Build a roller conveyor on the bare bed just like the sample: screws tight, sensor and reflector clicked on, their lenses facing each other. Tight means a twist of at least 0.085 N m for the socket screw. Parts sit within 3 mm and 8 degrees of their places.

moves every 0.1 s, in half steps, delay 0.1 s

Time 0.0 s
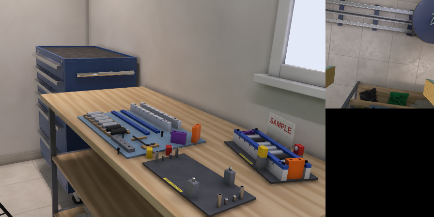C516 R415532368500600500444500583176e350353392

hold
B500496500
B500485500
B500470501
B500457501
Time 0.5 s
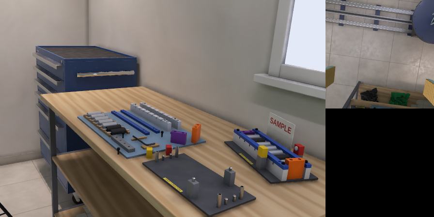C516 R419532363501600499444501583176e353353388

B500448501
B500444501
B499446501
B499452501
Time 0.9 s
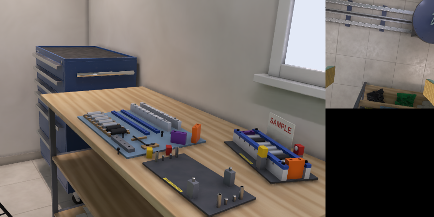C516 R431532345500600500444500583176e365353369

B500462501
B500476500
B500491500
hold
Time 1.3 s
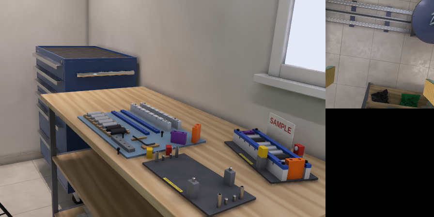C516 R438532335500600501444499583176e372353360

hold
hold
hold
hold
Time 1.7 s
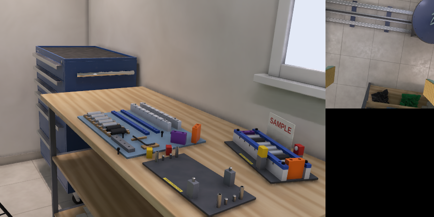C516 R437532336500600500444500583176e371353360

hold
R508506516500502500460
R518514537500504500460
R531524567500506500460
